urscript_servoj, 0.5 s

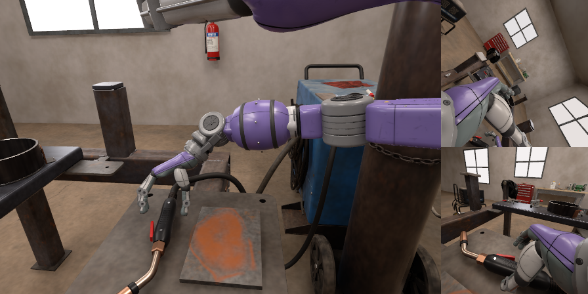R joints 114 47 -81 40 -48 51 151, 715 -346 56, 3 49 -87, 98 15 12, 76, tips 15 2 125, 21 93 126, 4 93 125, -12 94 122. L joints 113 20 -39 129 31 -82 142, 526 -62 462, 34 -94 4, -93 -33 15, 96, tips 15 12 123, 21 -106 124, 4 -106 125, -13 -107 122. Torso joints 211. Camera 519 119 410, 12 -91 -39, -99 -12 -2
servoj([1.9919, 0.8285, -1.4146, 0.6976, -0.8370, 0.8867, 2.6324]) # right
rq_move(54) # right
set_thumb([0.015, 0.002, 0.125]) # right
set_index([0.021, 0.093, 0.126]) # right
set_middle([0.004, 0.093, 0.125]) # right
set_ring([-0.012, 0.094, 0.122]) # right
servoj([1.9693, 0.3502, -0.6782, 2.2502, 0.5413, -1.4349, 2.4867]) # left
rq_move(0) # left
set_thumb([0.015, 0.012, 0.123]) # left
set_index([0.021, -0.106, 0.124]) # left
set_middle([0.004, -0.106, 0.125]) # left
set_ring([-0.013, -0.107, 0.122]) # left
set_torso([0.211])

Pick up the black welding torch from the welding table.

servoj([1.9501, 0.7770, -1.4122, 0.6164, -0.8333, 0.8802, 2.5929]) # right
rq_move(50) # right
set_thumb([0.015, 0.001, 0.124]) # right
set_index([0.021, 0.093, 0.125]) # right
set_ring([-0.012, 0.093, 0.122]) # right
servoj([1.9688, 0.3504, -0.6778, 2.2500, 0.5419, -1.4338, 2.4860]) # left
